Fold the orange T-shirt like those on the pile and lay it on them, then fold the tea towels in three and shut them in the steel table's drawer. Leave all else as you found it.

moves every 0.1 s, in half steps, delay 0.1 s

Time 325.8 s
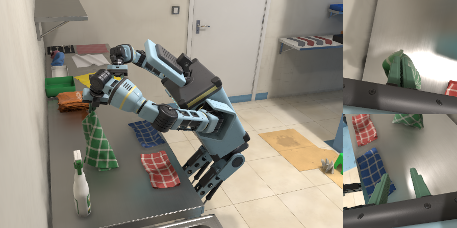C528 R434691688504568426400500494040e458684793 L416684604467586538593523530002e500673571

R507486499489506499500 L518440532515504506500
R506486501489508499500 L518440532514504507500
R506484501487508500500 L518440532515506509500
R506484501487506500500 L518440532516506507500
R504484499490506500500 L518438532515504506500
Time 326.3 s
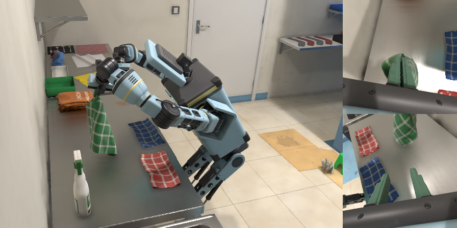C528 R436686688499558419400500501040e461686797 L421665614463577553593524529002e502670571

R504486499490506500500 L518440532514504507500
R504486499489506499500 L520442530514504504500
R506488498490506500500 L520444530514502499500
R505488496493506501500 L518448529512502495500
R503488497493504501500 L520448528511502494500
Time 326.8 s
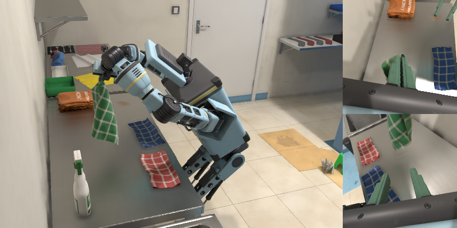C528 R437683687494552415400500506040e463687799 L426651621464570562593522530002e502664576

R503488497493504501500 L522448526511502494500
R505488496493504501500 L520448528511500494500
R505488496493504501500 L521448529512502495500
R503488497493504501500 L520448528512502495500
R502490496493504501500 L518448529511502494500
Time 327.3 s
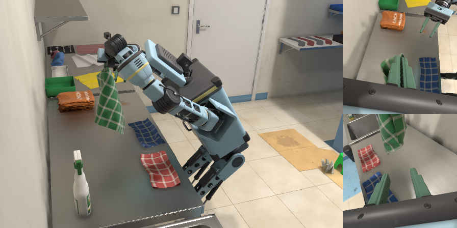C528 R438680686491546412401500510040e464687801 L432637629469565570594513530002e501657583

R502488496493506501500 L518448529512502493500
R503492497494504499500 L515462521509502495500
L508484509
hold
hold
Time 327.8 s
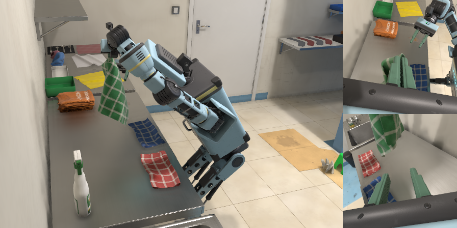C528 R439678686489542410401500513040e465687801 L435629633472561574595508530002e502652589

hold
L500500500
hold
hold
hold
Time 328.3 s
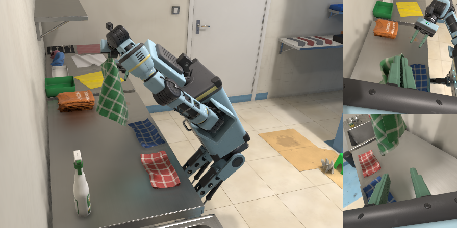C528 R439678686489542410401500513040e465687801 L435629633472561574595509530002e502652589

hold
hold
hold
hold
hold
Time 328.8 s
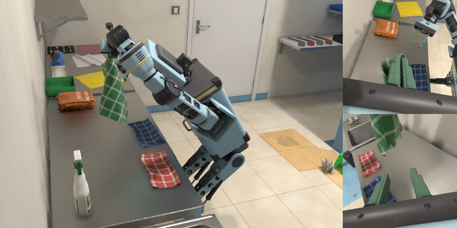C528 R439678686489542410401500513040e465687801 L435629633472561574595509530002e502652589

hold
hold
hold
hold
hold
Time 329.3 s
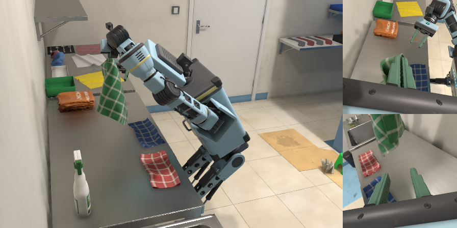C528 R439678686489542410401500513040e465687801 L434629633472561574595509530002e502652589

hold
hold
hold
hold
hold
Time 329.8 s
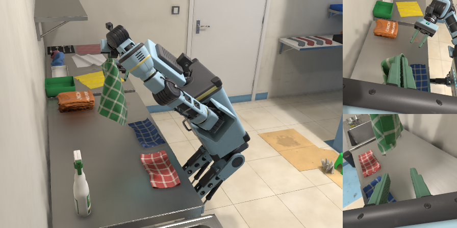C528 R439678686489542410401500513040e465687801 L434629633472561574595509530002e502652589

hold
hold
hold
hold
hold
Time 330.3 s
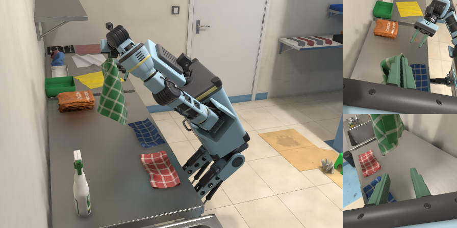C528 R439678686489542410401500513040e465687801 L434629633472561574595509530002e502652589

hold
hold
hold
hold
hold
R497498497498500501490 L500500500502494499500
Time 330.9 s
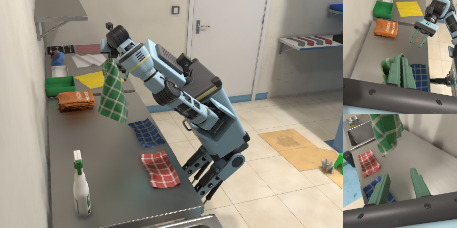C528 R439678686489542410401500513040e465687801 L434629633472561574595509530002e502652589

R498498494 L500500500502488499500
R496500493497502500500 L500500500502486499500
R495500491497502500500e499492496 L500498500503486500500
R495498491497500500500 L498498501503486500500
R497496490496500501500 L500500500502484499500
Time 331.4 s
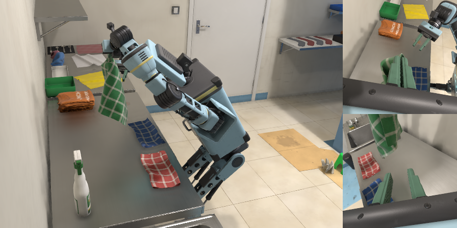C528 R437677684488540409401500513030e464686800 L434629633462560570590507543002e504654584

R495500488 L500500500502482499500
R495500488497500500500 L500498500502480499500
R495498488496500501500 L500498500503480497500
R494498489 L500500500503480497500
R493498488497502500500 L498500501503480500500
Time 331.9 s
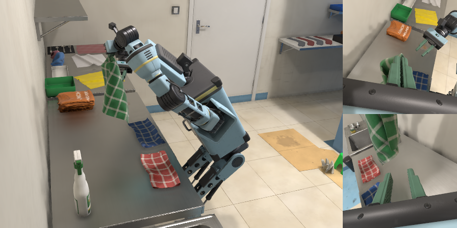C528 R436677681488537408401500513030e462686799 L434629633452560564582505557002e507654579

R494498487496502501500 L500498500503480500500
R495498488 L502498499502480499500
R495498488497500500500 L500500500502480499500
R494498489496500501500 L500500500502480499500e505502493
R494500489 L500500500502480499500e497506497
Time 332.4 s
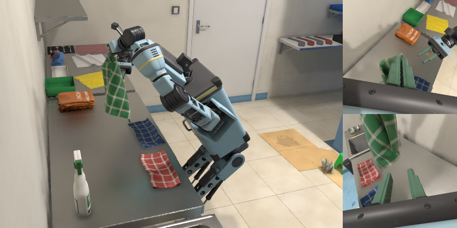C528 R435677677487534407401500514030e461686797 L434629633441559555570503572002e510653576

R494500489497502500500 L500500500502482499500
R495498488497502500500 L500500500502484499500e499502498
R497498490496500501500 L502498499503484500500
R495500491 L500500500502484499500e498502501
R496500493 L500500500502486499500
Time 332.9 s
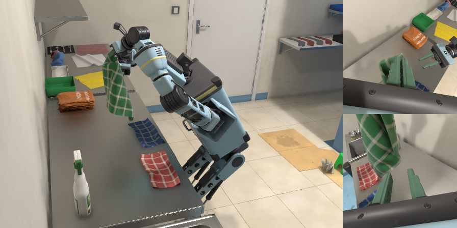C528 R433677675486531406401500515030e459686795 L434629633433559546557501582002e510654576

R498498494498500501500 L501500502502488499500e497502503
R499498496
L500500500
hold
hold
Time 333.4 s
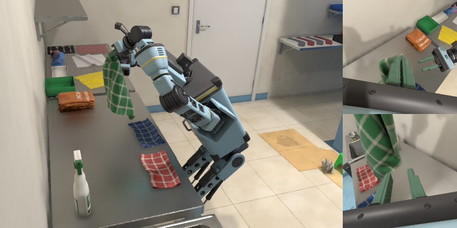C528 R433676674486531406401500515030e459686794 L434629633431559543553500585002e509654576

hold
hold
hold
hold
hold
hold
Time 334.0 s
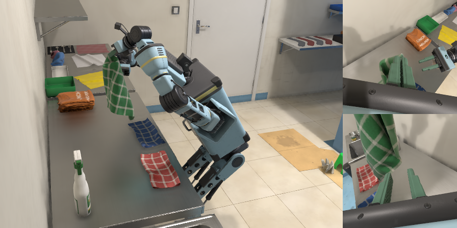C528 R433676674486531406401500515030e459686794 L434629633432559543553500585002e509654576

hold
hold
hold
hold
hold
hold
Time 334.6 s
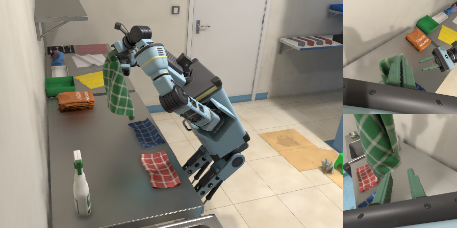C528 R433676674486531406401500515030e459686794 L434629633432559543553500585002e509654576

hold
hold
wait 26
R498502488500504500500
R498504476499506498500
R502504470499506498500
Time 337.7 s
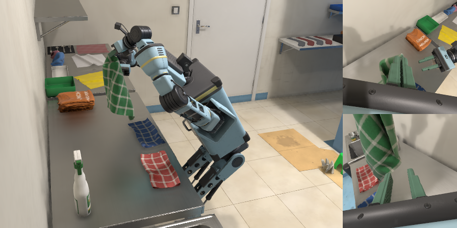C528 R433676672484531406401500516030e458684793 L434629633432559543553500585002e509654576

R500502472498506501500
R498502473498506501500e495478484
R498504473500506500500
R498504473500508500500
R498504473498508501500
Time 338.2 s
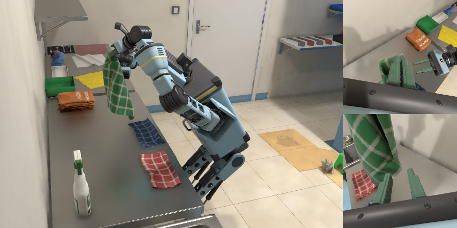C528 R432677664479530407402500522030e456679788 L435628633431559543553500585002e510654576

R500502472498506501500
R498504473500506500500
R497504474
R494504477
R494506479
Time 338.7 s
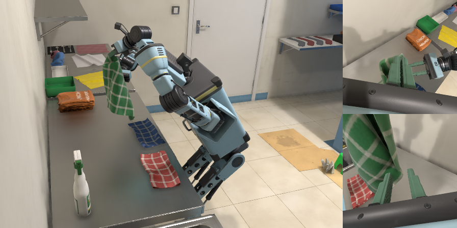C528 R432678657475529408404500526030e453676781 L434629633431559543553500585002e509654576

R494506479
R494504479
R492504478500500500497e493492482
R494504477
R494504477
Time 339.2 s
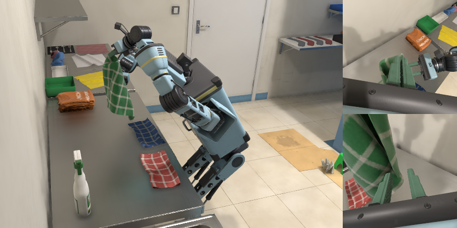C528 R430680651475529408404500526027e450675776 L434628633431559543553500585002e510654576

R491506476
R492504478
R497502487
hold
hold
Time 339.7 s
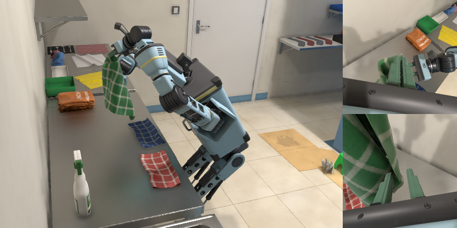C528 R428681646475530408404500526027e448675772 L434629633432559543553500585002e510654576

hold
R496504493498500501500
R493506485
R495506488
hold
